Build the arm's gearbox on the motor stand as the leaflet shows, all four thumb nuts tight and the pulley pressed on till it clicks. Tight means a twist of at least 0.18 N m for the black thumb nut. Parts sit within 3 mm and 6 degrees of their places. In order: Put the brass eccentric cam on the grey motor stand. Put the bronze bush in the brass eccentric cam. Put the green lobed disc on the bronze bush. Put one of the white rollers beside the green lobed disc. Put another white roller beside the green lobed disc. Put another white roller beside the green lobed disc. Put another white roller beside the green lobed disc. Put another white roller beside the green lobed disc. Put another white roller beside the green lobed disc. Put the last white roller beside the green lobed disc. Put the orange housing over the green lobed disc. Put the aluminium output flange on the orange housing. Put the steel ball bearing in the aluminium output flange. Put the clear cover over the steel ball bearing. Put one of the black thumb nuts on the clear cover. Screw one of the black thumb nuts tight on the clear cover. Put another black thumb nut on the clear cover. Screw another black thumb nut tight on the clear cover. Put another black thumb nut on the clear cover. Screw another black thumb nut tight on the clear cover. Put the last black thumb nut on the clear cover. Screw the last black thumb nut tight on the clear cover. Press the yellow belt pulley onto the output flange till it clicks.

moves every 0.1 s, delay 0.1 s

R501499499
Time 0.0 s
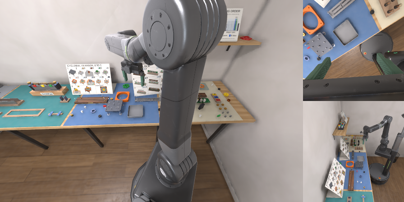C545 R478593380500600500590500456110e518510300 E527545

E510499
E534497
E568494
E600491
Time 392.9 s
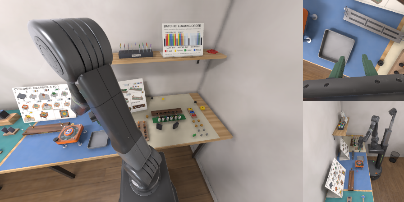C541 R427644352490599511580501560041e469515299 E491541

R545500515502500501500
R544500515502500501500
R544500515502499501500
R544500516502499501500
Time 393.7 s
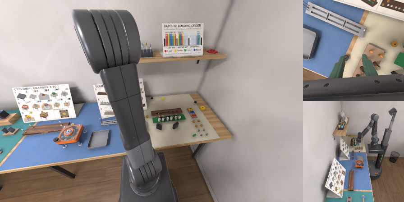C541 R466645365485598516579502561041e484513301 E491541

R546499515502500500500
R546500515502499501500
R545500514502499501500
R545500515502500501500
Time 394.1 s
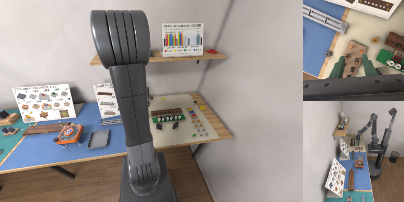C541 R486644372483597519579502562041e490513305 E491541

R544499516502500501500
R542500519502500501500
R539501524503500501500
R533503531503500501500
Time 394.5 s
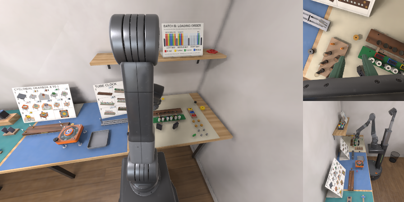C541 R504645380481596522579501562041e496515313 E491541

R527505537504500502500
R520507542504500502500
R516508543504500502500
R513509544504500503500
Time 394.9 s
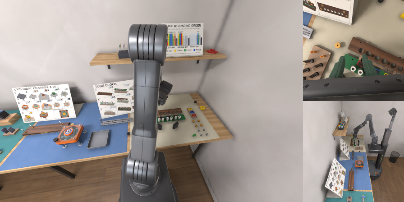C541 R514648398477593527578501562041e502521327 E491541

R512510545505500503500
R512509546505501503500
R510508546504501503500
R507509545504500503500
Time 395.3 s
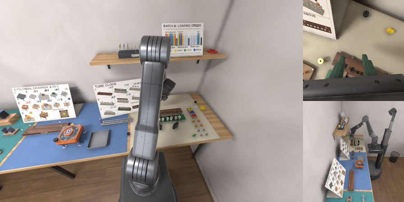C541 R519652419473591533579501562041e507530341 E491541

R503512544504500502500
R495514542503500501500
R486515540502500501500
R479517536
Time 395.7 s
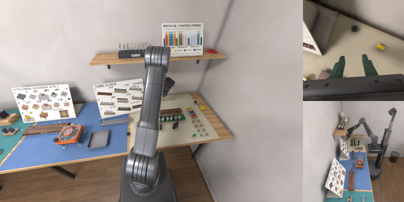C541 R517658438470589536578501562041e508541354 E491541

R475519532
R477517527
R481513523
R486509518
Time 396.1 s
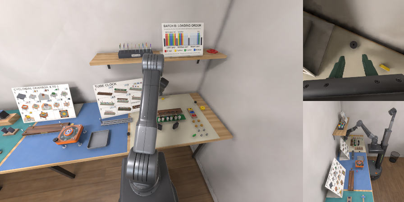C541 R508666450470588536578501562041e504550363 E491541

R490507512
R494503505
hold
hold
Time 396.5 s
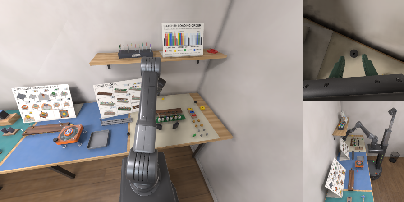C541 R505668454470588536578501562041e502553366 E491541

R500499499
hold
hold
R499499499
R498499499
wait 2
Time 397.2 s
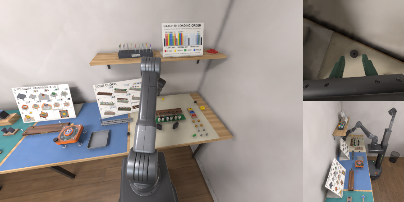C541 R505668454470588536578501562041e502553366 E491541

hold
R500500499
R499502500
R499504500
R499505500
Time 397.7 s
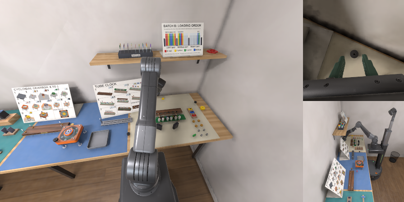C541 R505669454470588536578501562041e502553366 E491541

R499505501
R499505501
R499505500
R499504500
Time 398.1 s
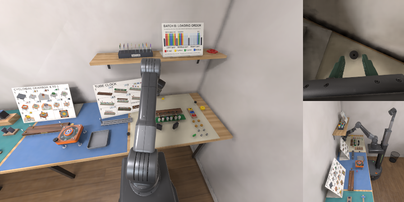C541 R505672455470588536578501562041e502555367 E491541

R499504501
R499504501
R499504500
R498504500
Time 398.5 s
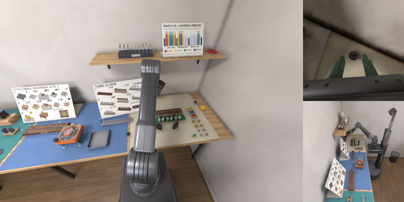C541 R504674456470588536578501562041e502557369 E491541

R498504501
R499504501
R499504501
R498504501
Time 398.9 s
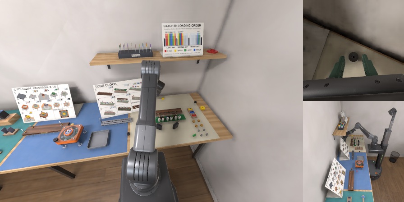C541 R504676456470588536578501562041e502559370 E491541

R498504501
R498504501
R498504501
R498504501
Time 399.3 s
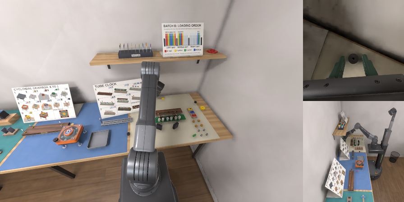C541 R503679457470588536578501562041e501561371 E491541

R499503501
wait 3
R499499499500500500460
hold
hold
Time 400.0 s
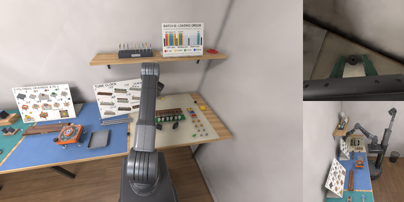C541 R503680458470588536578501562041e501562372 E491541

R500499499
hold
hold
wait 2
R501493498
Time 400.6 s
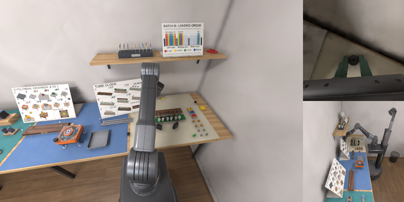C541 R503680458470588536578501562025e501562372 E491541

R502486496
R504478493
R507474489
R512471481
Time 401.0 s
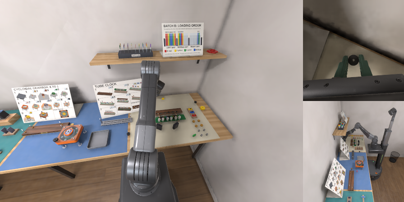C541 R504673456470588536578501562025e502555367 E491541

R517471474
R520474469
R522479466500500500500
R523481465
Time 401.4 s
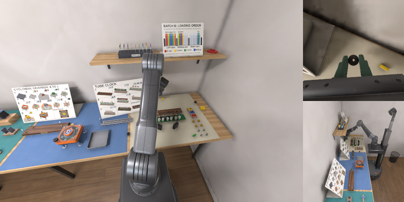C541 R512661444470588537578500562025e506544357 E491541

R522482464
R515483462498500499500
R506484461497500498500
R495487460496500496500
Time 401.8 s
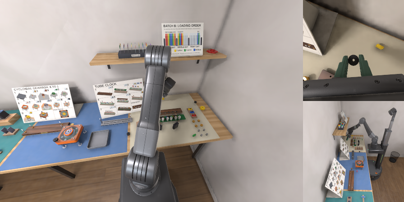C541 R520654428471589536579501562025e509534346 E491541

R487490459495500496500
R484490458494500496500
R485490457494500496500
R485490457494500496500
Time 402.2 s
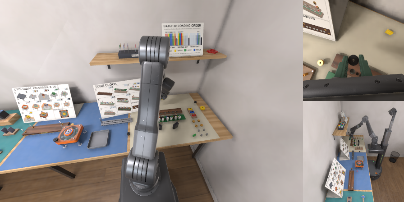C541 R516649411477593529579500562025e503525333 E491541

R484490458494499496500
R482491459495499496500
R479492460495500496500
R472493467496500497500
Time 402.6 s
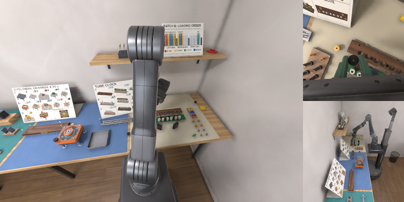C541 R510646395481596523578501562025e499519324 E491541

R464495476498500498500
R459497483
R457499487
R457499489
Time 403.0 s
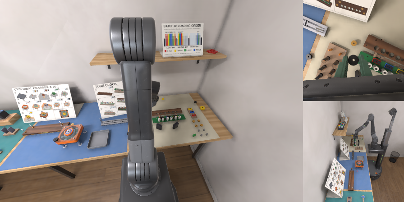C541 R493644383485597519579500562025e490515312 E491541

R457499489
R457499489
R457499490
R457499490
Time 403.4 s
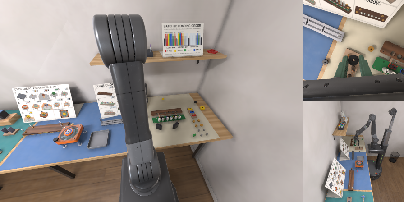C541 R474644378485597519579500562025e484514308 E491541

R457499490
R457499490
R457499490
R456499490
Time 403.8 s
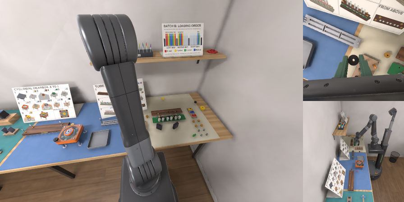C541 R455643374485597519579500562025e478514306 E491541

R456499490
R457499489
R458499489
R457500490500500502500
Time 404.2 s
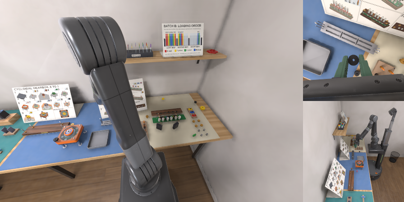C541 R435643369485597519579500562025e470516305 E491541

R457501490501500502500
R457499491503500503500
R456498491504500504500
R456499491505500504500
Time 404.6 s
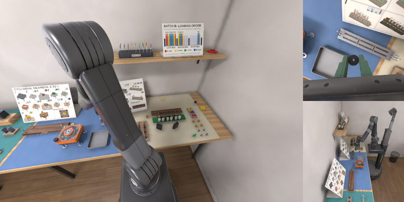C541 R416643365483596522579500561025e462518303 E491541

R457500491505499504500
R457500491504499505500
R458500491504500504500
R457500491505500504500
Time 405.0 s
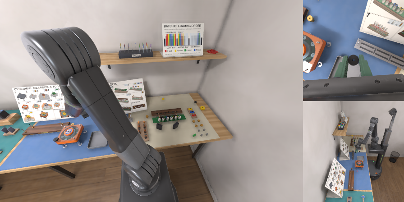C541 R396643362477593529579500562025e453521302 E491541

R457500491505500504500
R458502491504500504500
R461504492504500504500
R471512494503499503500
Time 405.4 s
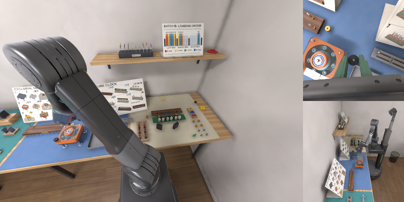C541 R377644358473590535579500562025e443525301 E491541

R482519495
R491519498500500501500
R496514500
R499508500
